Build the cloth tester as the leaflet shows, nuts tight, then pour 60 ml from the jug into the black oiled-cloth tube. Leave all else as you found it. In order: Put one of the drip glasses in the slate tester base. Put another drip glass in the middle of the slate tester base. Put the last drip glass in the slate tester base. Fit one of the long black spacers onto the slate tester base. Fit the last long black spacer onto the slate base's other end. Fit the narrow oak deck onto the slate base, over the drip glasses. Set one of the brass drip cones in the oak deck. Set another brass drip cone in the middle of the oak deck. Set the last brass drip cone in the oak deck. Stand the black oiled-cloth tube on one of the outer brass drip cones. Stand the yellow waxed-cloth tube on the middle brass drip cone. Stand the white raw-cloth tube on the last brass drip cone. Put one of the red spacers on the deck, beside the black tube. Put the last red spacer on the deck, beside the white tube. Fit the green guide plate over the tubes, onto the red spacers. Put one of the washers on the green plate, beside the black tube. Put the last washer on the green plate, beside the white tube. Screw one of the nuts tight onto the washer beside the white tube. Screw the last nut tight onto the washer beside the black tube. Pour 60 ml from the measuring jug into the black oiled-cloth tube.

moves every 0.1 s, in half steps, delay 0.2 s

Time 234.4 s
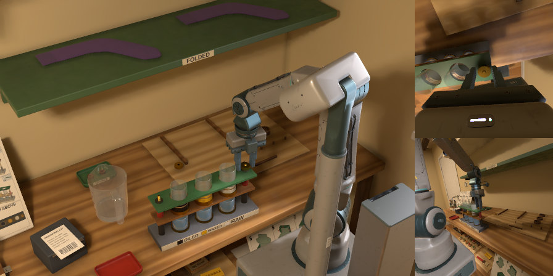C537 R524790599500600500588500547037e575685545

R500500500500384500500
R502500500500384500500
R502500500500384500500
R500500500500384500500
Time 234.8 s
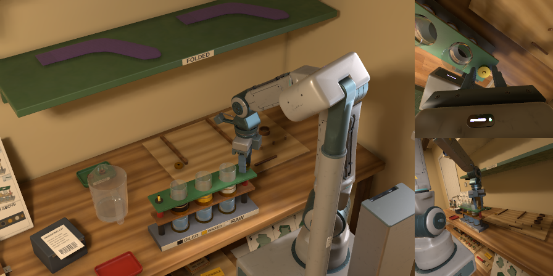C537 R524790599500600500518500598037e575685545

R500500500500384500500
R500498500500384500500
R500498500500384500500
R500500500500386500500e507500505
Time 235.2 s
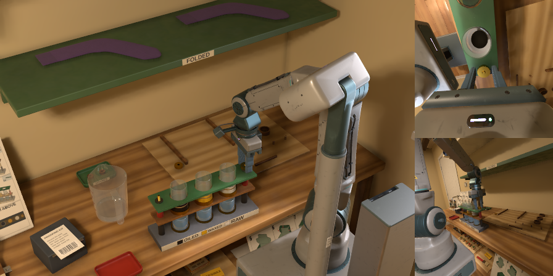C537 R524790599500600500450500587037e575685545

R500500500500404500500
R500500500500426500500
R500500502500458500500
hold
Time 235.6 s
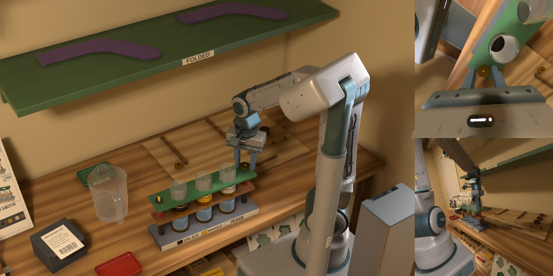C537 R524790599500600500403500522037e576685546

hold
hold
R500500500500526500487
R500500500500552500500
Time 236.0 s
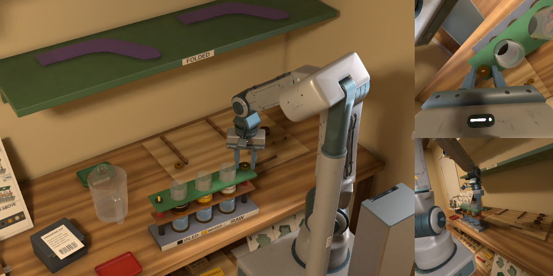C537 R524790599500600500401500510037e576685546

R500500500500582500500
R498500500500602500500
R498500500500614500500
R498500500502616500500
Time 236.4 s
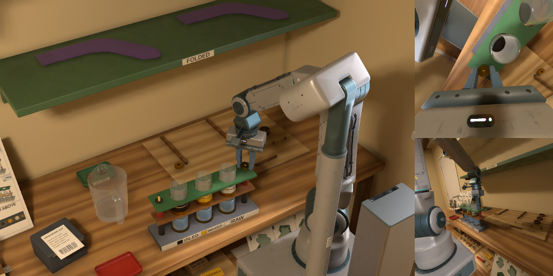C537 R524790599500600499408500540027e576685546

R498500500502616500500
R498500500500616500500
R498500500500616502500
R498500500500616502500
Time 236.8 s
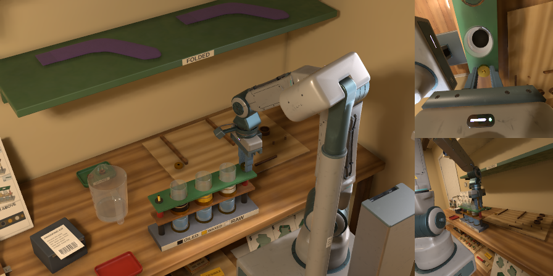C537 R524790599500600500464500593027e575685546

R498500500500616502500
R498500500500616500500
R498500500500618500500
R498500500500618500500
